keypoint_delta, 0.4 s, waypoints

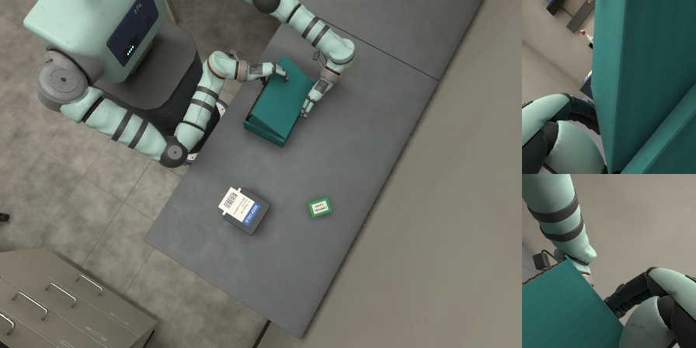R 59 938 460, 67 74 -9, 74 -67 -2, 65, tips 14 -24 95, 18 52 106, 4 55 105. L 162 1045 407, -15 94 -31, 52 34 78, 70, tips 13 2 104, 18 -81 105, 3 -80 105. Base. Camera 1888, 0 99 16, 100 0 0

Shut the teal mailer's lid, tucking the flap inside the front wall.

R503504496498501508494510508t498501500i500502500m500499500 L500500500500500500500500500t500500500i500500501m500501500 B500500500
